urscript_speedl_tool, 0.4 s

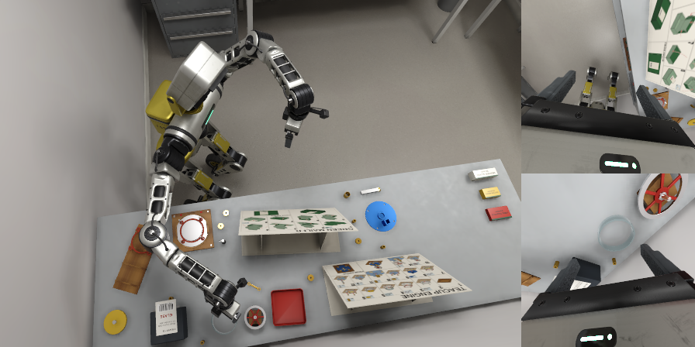R -123 1202 -58, -14 95 -27, 83 -4 -56, 110. L 133 966 541, 0 100 0, -36 0 -93, 110. Base. Camera 1329, 1 93 36, 100 -2 0

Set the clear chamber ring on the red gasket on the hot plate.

speedl(in_tool([-0.036, 0.046, 0.151, -0.10, -0.07, -0.59]), a=5) # right
rq_move(0) # right
speedl(in_tool([0.000, 0.000, 0.000, 0.00, 0.00, 0.00]), a=5) # left
rq_move(0) # left
set_base([0.000, 0.000, 0.000])
